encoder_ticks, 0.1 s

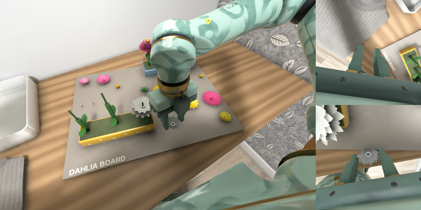R joints 123 41 -106 134 -101 95 -127, 346 -146 891, -17 -2 -98, 11 -99 0, 43. L joints 141 77 -96 125 -119 139 -144, 380 343 1031, 0 0 -100, 61 -79 0, 21. Torso joints 204. Base. Head -24 54. Camera 195 -29 1226, 54 -24 -81, -41 -91 0
3444,2515,846,3572,897,3128,605,43,3653,2922,951,3475,695,3627,415,21,204,0,0,2048,1775,2662

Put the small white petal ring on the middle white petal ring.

3488,2468,884,3489,957,3180,536,40,3652,2922,951,3474,695,3627,414,21,204,0,0,2048,1777,2661
